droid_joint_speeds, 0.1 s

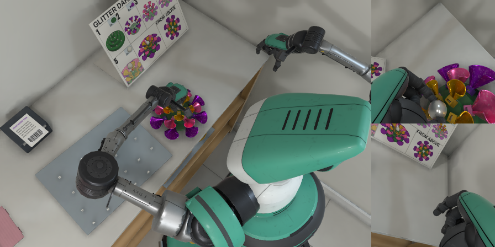R joints 104 103 -65 138 -92 80 -143, 388 -332 1032, -1 -1 -100, 100 -1 -1, 52, tips 15 1 125, 15 92 126, 6 43 74, -10 40 66, -22 39 59. L joints 117 37 -113 109 101 -36 -3, 477 -14 879, 0 -1 -100, -35 94 -1, 13, tips 16 -29 124, 15 -68 126, 6 -45 62, -10 -43 56, -22 -42 51. Torso joints 190. Camera 27 384 1938, 31 -32 -89, -59 -80 8

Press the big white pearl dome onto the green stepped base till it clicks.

[0.00, 0.01, 0.00, 0.01, 0.01, 0.00, 0.00, 0.46, 0.000, 0.000, 0.000, 0.000, 0.000, 0.000, 0.000, 0.000, 0.000, 0.000, 0.000, 0.000, 0.000, 0.000, 0.000, 0.04, 0.02, 0.01, 0.05, -0.01, -0.02, 0.04, 1.00, 0.001, 0.010, 0.011, -0.004, -0.020, 0.006, 0.000, 0.000, 0.000, 0.000, 0.000, 0.000, 0.000, 0.000, 0.000, 0.000]
